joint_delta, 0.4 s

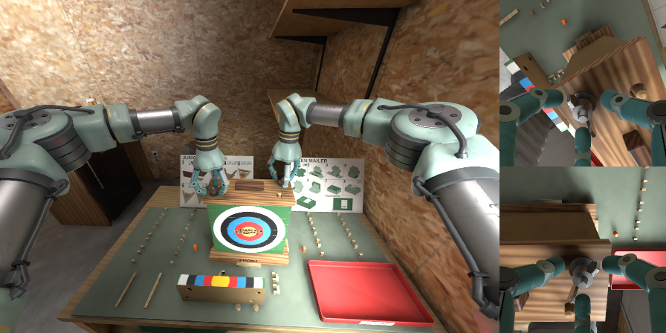R joints 113 13 -113 63 -94 103 -47, 601 -96 362, -1 0 -100, -51 -86 0, 45, tips 0 -29 147, 27 16 146, -27 15 146. L joints 112 27 -104 86 -104 107 22, 542 141 363, 0 0 -100, 100 -1 0, 45, tips 0 29 146, 27 -16 147, -27 -15 147. Torso joints 496. Base. Camera 118 4 714, 85 3 -53, 4 -100 0

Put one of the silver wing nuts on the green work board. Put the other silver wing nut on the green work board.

R499501500500501499480487t500508500i494497500m506497500 L497500503501497502549487t500493500i494504500m506503500 B500500500
